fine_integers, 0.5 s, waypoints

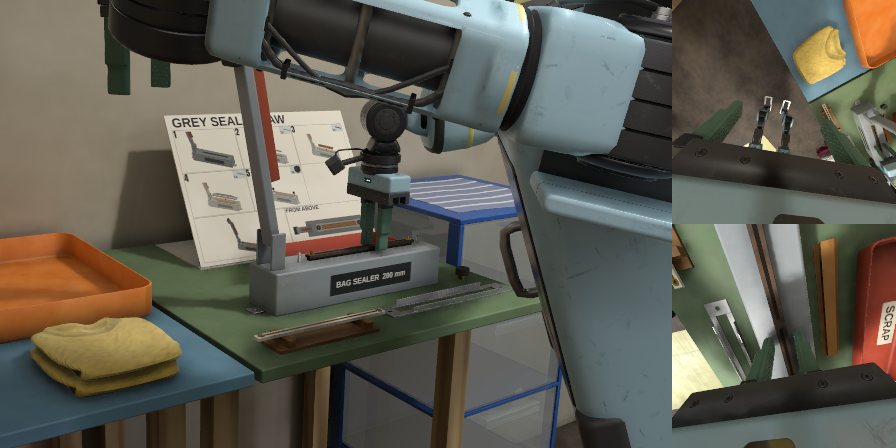R 283 -517 88, 2 1 -100, 71 -70 1, 28. L 496 20 380, 0 0 -100, 0 -100 0, 110. Base. Camera 177 868 441, 12 -97 -23, -99 -13 4
28309,-51739,8804,28977,12116,264,2849,49558,2018,37957,-31411,2,-4,11000,0,0,0

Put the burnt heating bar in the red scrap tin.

28269,-51635,8787,29065,12061,388,849,49550,2016,37974,-31421,-5,6,11000,-15,30,3
